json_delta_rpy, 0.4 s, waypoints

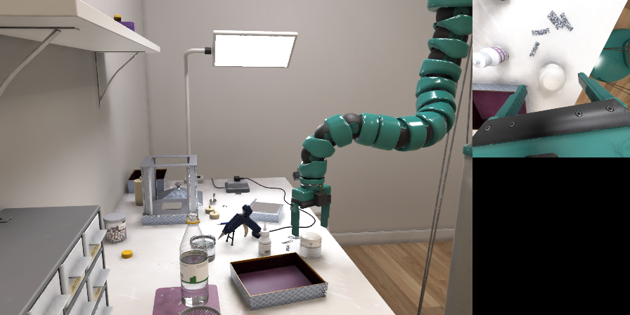R 509 -411 84, 0 0 -100, -95 30 0, 102. Camera 1447 88 528, -75 -62 -22, -64 77 0

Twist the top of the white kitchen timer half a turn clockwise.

{"arm": {"position": {"x": -0.2, "y": 1.7, "z": -25.1}, "rotation": {"roll": 0.1, "pitch": -0.1, "yaw": 0.0}, "grip": 0.78}}
